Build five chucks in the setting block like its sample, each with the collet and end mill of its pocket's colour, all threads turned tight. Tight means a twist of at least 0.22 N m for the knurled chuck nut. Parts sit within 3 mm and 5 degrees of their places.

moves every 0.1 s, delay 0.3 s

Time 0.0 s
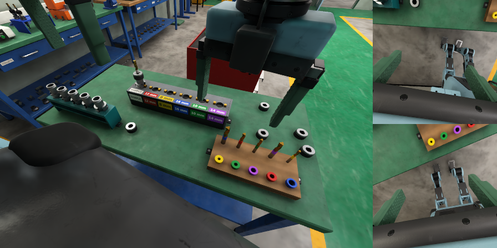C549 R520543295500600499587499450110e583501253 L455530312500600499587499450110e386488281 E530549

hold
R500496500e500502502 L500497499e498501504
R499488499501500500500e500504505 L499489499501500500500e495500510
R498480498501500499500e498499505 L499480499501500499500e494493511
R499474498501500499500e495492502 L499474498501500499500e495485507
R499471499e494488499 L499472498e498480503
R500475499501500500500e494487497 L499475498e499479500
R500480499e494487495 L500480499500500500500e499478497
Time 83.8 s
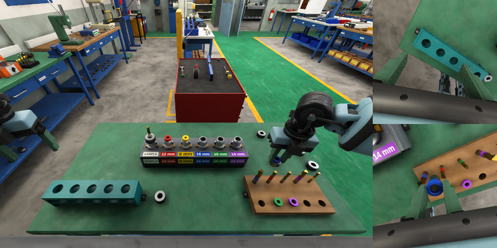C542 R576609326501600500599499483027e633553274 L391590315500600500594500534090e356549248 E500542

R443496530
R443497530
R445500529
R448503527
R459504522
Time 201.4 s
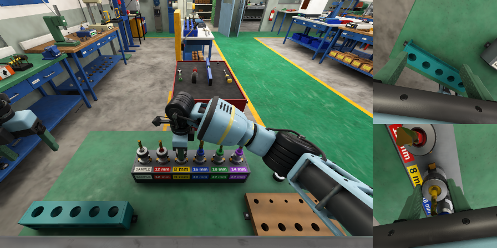C542 R496618338500600500503500600043e565578307 L391590315500600500594500534090e356549248 E500542

R501500500501443499500
R500500500500441499500
R499500500500441499500
R500500500500441500500
R500500500500441500500
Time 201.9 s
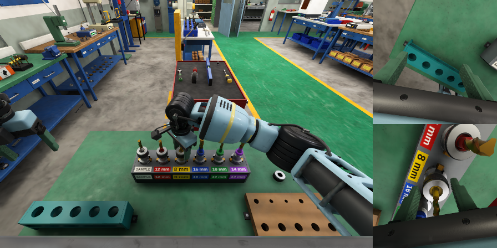C542 R496618338500600500429500571053e566574308 L391590315500600500594500534090e356549248 E500542

R501500500501441499500
R500500500501441499500
R500499500500441500500
R500500500500441500500
R501500500500441499500
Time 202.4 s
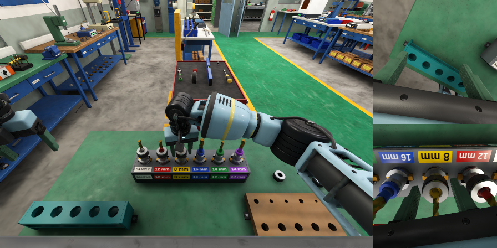C542 R496618338501600500405501468053e567569310 L391590315500600500594500534090e356549248 E500542

R500500500500441499500
R499500500500441500500
R500500500501441500500
R500500500501442500500
R500500500500441499500
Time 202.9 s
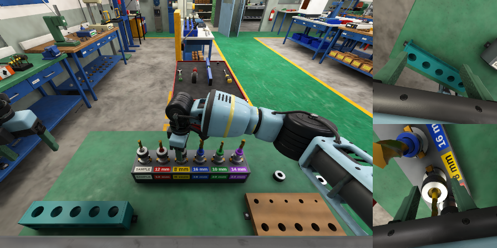C542 R496618338500600500487500401053e568564311 L391590315500600500594500534090e356549248 E500542

R500500500500441499500
R500500500500441499500
R500500500500441499500
R500500500500441500500
R500500500500447500480
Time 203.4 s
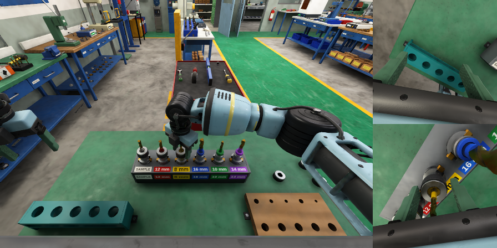C542 R496618338500600500583500444053e568561311 L391590315500600500594500534090e356549248 E500542

R501500500500478500500
R500500500500512500500
R501500500500536500500
R501500500500549500500
R501500500500554501500e500508499
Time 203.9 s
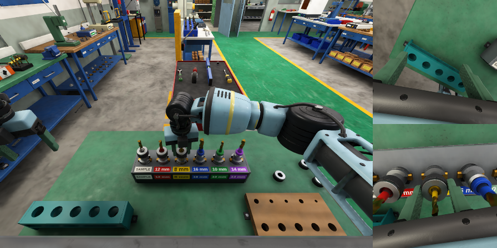C542 R496618338500600500599500514043e568559311 L391590315500600500594500534090e356549248 E500542

R501500500500555501500
R501500500499556500500
R501501500499555500500
R501501499500554500500
R501501499500555500500
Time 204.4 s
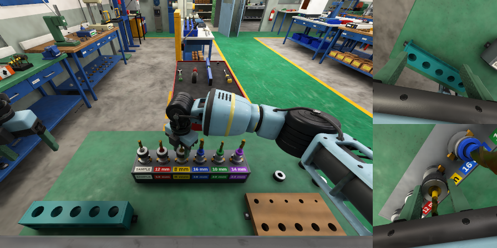C542 R496618338500600500562500422042e568563311 L391590315500600500594500534090e356549248 E500542

R501501499499556501500
R501501499499555501500
R501501499499555500500
R501501499499555500500
R501501499499555500500
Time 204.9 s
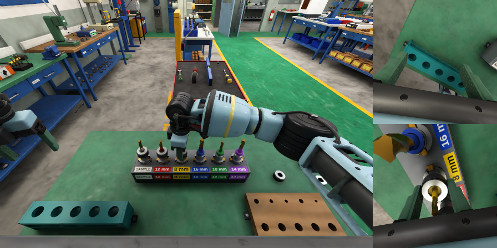C542 R496618338500600500475500403042e568565310 L391590315500600500594500534090e356549248 E500542

R501501499500555500500
R501501499500555500500
R501501499499555501500
R500501499499555501500
R500501499499555501500
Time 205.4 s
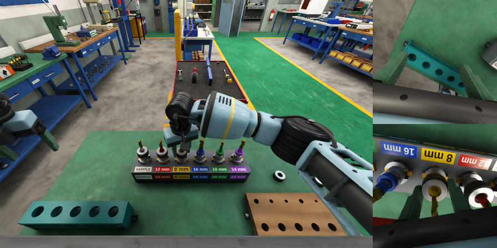C542 R496618338500600500404500472042e567568310 L391590315500600500594500534090e356549248 E500542

R500501499500555500500
R500500500500555501500
R500500500499556501500
R500501500499552501500e497513497
R501501500500534500500
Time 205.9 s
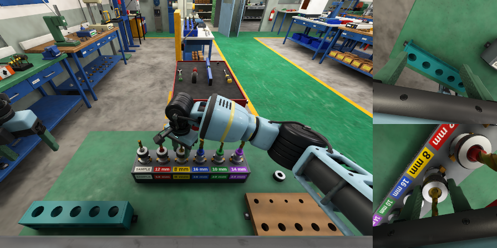C542 R496618338501600500426500568043e567572309 L391590315500600500594500534090e356549248 E500542

hold
hold
hold
R500500499500502500514
hold
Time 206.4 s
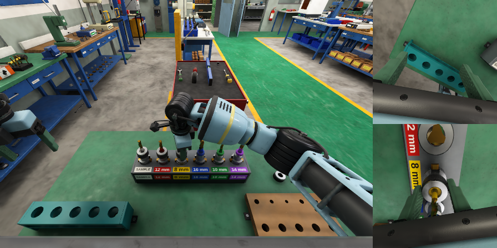C542 R496618337500600500477500597042e566576307 L391590315500600500594500534090e356549248 E500542

hold
hold
R500500501
R500499501
R500496500
R500484500
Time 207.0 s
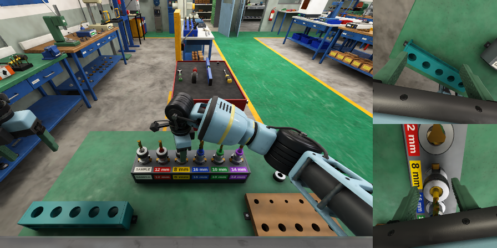C542 R496618337501600500478500598056e565576308 L391590315500600500594500534090e356549248 E500542

R500471500
R502459499e504469508
R506454498500498500500e511454509
R518461496500491500500e523452506
R532473493500484500509e536460500
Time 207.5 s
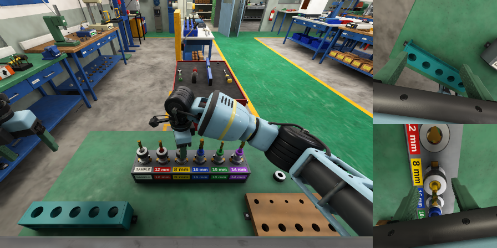C542 R496612337500600500478500598056e565573309 L391590315500600500594500534090e356549248 E500542

R548486490499476500500e549478494
R559494488499469500500
R563503487499467500500
R563507488500466499500
R562512489500466499500
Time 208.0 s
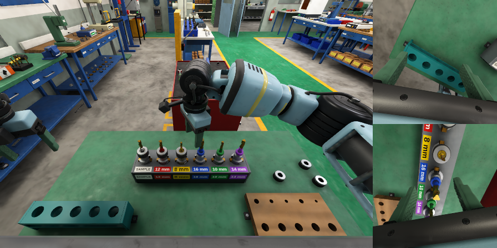C542 R509594335500600501456499590065e581552310 L391590315500600500594500534090e356549248 E500542

R563515490500466499500
R562517491500466499500
R562519492500466500500
R561521494500466500500
R560522494500466499500
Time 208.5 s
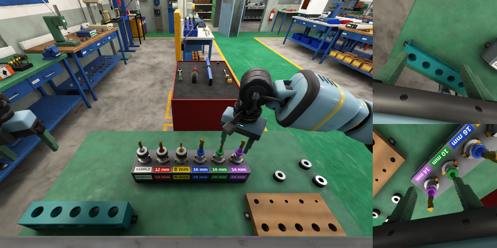C542 R543598328500600500411500546065e612555296 L391590315500600500594500534090e356549248 E500542

R560523495500466499500
R560524496500466499500
R559526497501466499500
R559528498501466499500
R558529498500466499500
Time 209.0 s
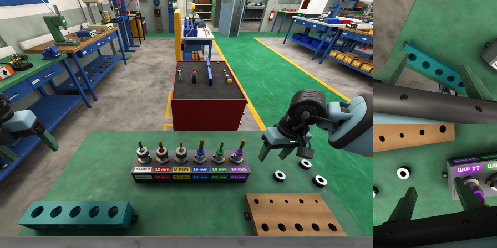C542 R577609325500600500401500484065e634558272 L391590315500600500594500534090e356549248 E500542

R557529499500466499500
R557531501500468500500
R556532502501470500500
R554532503501471499500e501501496
R549529503501473499500
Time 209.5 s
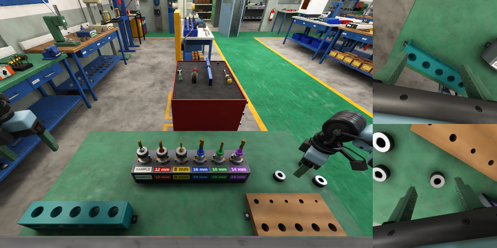C542 R609625323500600500430500429065e642558255 L391590315500600500594500534090e356549248 E500542

R537522503500480499500
R525516501500487499500
R512508501500493499500
hold
hold
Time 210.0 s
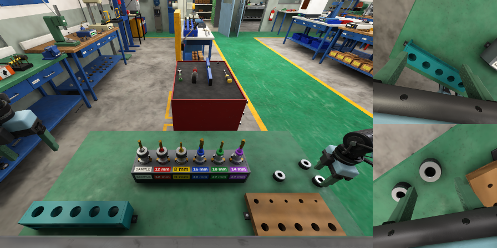C542 R636641325500600500472500404065e642559252 L391590315500600500594500534090e356549248 E500542

hold
hold
R501508499
R501515498501500501500
R501515498
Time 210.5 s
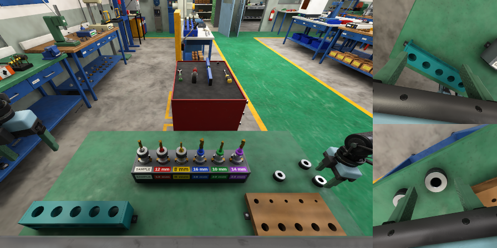C542 R639643325500600500478500403065e642560253 L391590315500600500594500534090e356549248 E500542

R501511499500500500468
R500507500
hold
hold
hold
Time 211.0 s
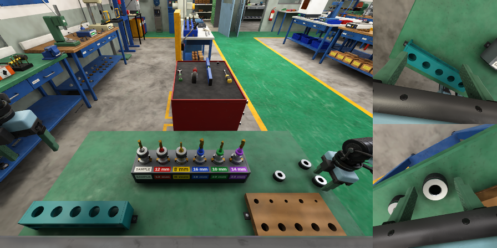C542 R640649324500600500478500403064e642562254 L391590315500600500594500534090e356549248 E500542

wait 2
R499499500
hold
R500498500
R500496500
R495487500500499500500
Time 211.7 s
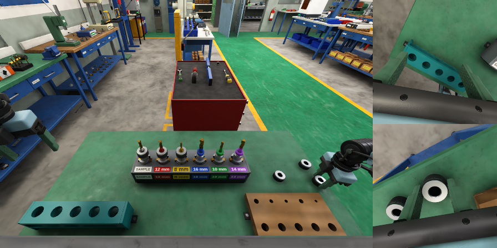C542 R639649324500600500478500402042e642562254 L391590315500600500594500534090e356549248 E500542

R487476500500496500500
R473467500500485500500
R461464500500473500500
R453465500500467500500
R449466500500466500500
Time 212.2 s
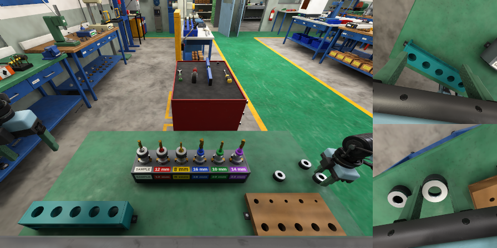C542 R635642324500600500483500401042e642560252 L391590315500600500594500534090e356549248 E500542

R447468501500467500500
R447470501499467500500e494496519
R446471502499466500500
R445472503500466500500
R445474502500466500500
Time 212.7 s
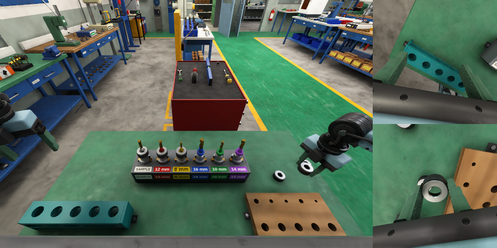C542 R609623324500600501543501410042e642557254 L391590315500600500594500534090e356549248 E500542

R445474502500466500500
R444475503500467500500
R444476504500467500500e475494540
R444477505500466500500e471492540
R443478505500466500500e466493540
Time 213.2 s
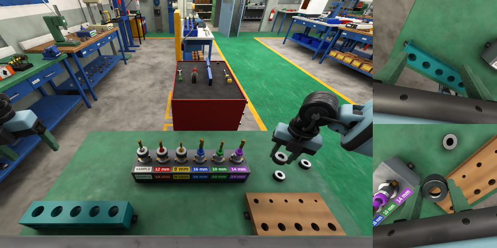C542 R579608326500600500589500455042e635557270 L391590316500600500594500534090e356549248 E500542

R442479507500467500500e461493539
R442483507500467500500e458493537
R442485509501466500500e454493535
R442488511501467500500e451493531
R445493514500470500500
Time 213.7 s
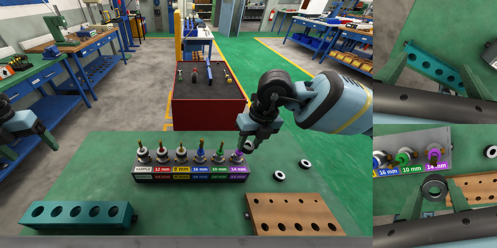C542 R548597329500600500599500517042e618553292 L391590316500600500594500534090e356549248 E500542

R451498516501474500500
R464504514501483500500
R477505511501491500500
R490503506
hold
